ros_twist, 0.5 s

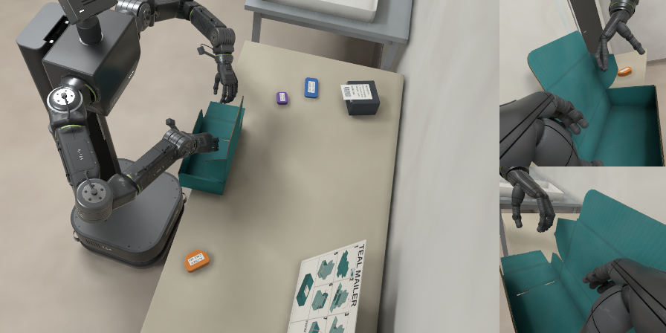R 403 -50 1002, -29 30 -91, 76 65 -3, 81, tips 12 -10 103, 18 88 105, 3 89 105, -11 90 102, -24 88 86. L 389 172 991, -13 -38 -92, -74 66 -17, 42, tips 13 -13 104, 18 -67 105, 3 -67 105, -11 -69 102, -23 -70 92. Base. Camera 795 -928 2373, -13 52 -84, 95 32 6

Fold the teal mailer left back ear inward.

right_twist: {linear: {x: 0.019, y: 0.053, z: -0.221}, angular: {x: -0.38, y: -0.33, z: -0.15}}
right_gripper: {position: 0.080}
right_thumb: {thumb_x: 0.000, thumb_y: 0.000, thumb_z: 0.000}
right_index: {index_x: 0.000, index_y: 0.000, index_z: 0.000}
right_middle: {middle_x: 0.000, middle_y: 0.000, middle_z: 0.000}
right_ring: {ring_x: 0.000, ring_y: 0.000, ring_z: 0.000}
right_little: {little_x: 0.000, little_y: 0.000, little_z: 0.000}
left_twist: {linear: {x: 0.087, y: 0.054, z: 0.062}, angular: {x: -0.24, y: 0.27, z: 0.56}}
left_gripper: {position: 0.043}
left_thumb: {thumb_x: 0.000, thumb_y: 0.000, thumb_z: 0.000}
left_index: {index_x: 0.000, index_y: 0.000, index_z: 0.000}
left_middle: {middle_x: 0.000, middle_y: 0.000, middle_z: 0.000}
left_ring: {ring_x: 0.000, ring_y: 0.000, ring_z: 0.000}
left_little: {little_x: 0.000, little_y: 0.000, little_z: 0.000}
cmd_vel: {linear: {x: 0.000, y: 0.000}, angular: {z: 0.000}}
